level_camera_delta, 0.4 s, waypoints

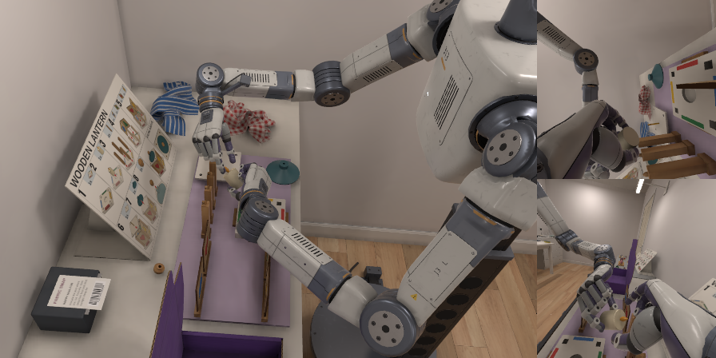R -37 788 799, 39 80 -46, -30 -36 -88, 35, tips 15 12 125, 15 81 126, 6 44 75, -10 40 66, -21 39 60. L -5 828 772, -59 54 60, -62 17 -77, 19, tips 15 -22 124, 15 -69 125, 7 -44 65, -10 -40 58, -20 -38 54. Base. Camera 997, 6 72 69, 100 -8 0

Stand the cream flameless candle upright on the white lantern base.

R510519489499500499499t500500500i500500500m500500500r500500500l501500500 L500500500500500500486t501483496i502516496m500500500r500500500l500500500 B500499500
